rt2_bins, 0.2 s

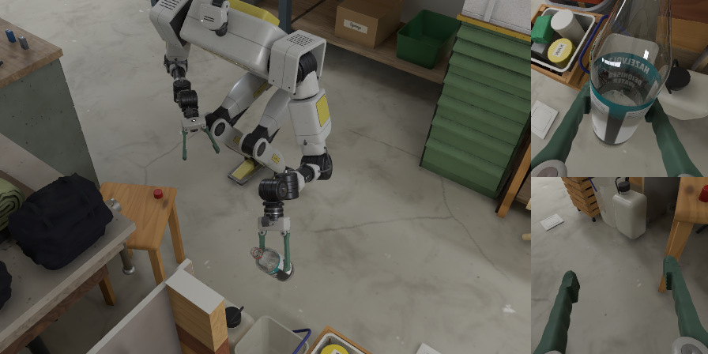R 410 -12 462, 50 71 -50, 82 -58 1, 123. L 706 580 505, 54 43 -73, 28 -90 -32, 69. Camera 1532 1168 1923, -57 -43 -70, -60 80 0

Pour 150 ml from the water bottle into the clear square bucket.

0 128 128 128 128 128 128 1 133 94 143 120 114 119 134
